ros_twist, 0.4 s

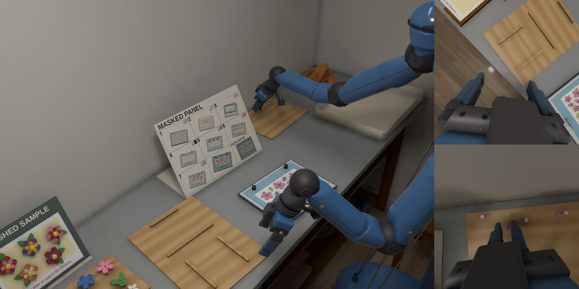R 613 -655 51, 40 -24 -89, -50 -87 0, 22. L 546 262 182, 42 2 -91, 5 -100 0, 94. Base. Camera 536 1093 1107, 13 -80 -59, -99 -12 -4

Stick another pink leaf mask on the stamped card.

right_twist: {linear: {x: 0.001, y: 0.001, z: -0.052}, angular: {x: 0.00, y: 0.00, z: 0.00}}
right_gripper: {position: 0.022}
left_twist: {linear: {x: 0.000, y: 0.000, z: 0.000}, angular: {x: 0.00, y: 0.00, z: 0.00}}
left_gripper: {position: 0.094}
cmd_vel: {linear: {x: 0.000, y: 0.000}, angular: {z: 0.000}}
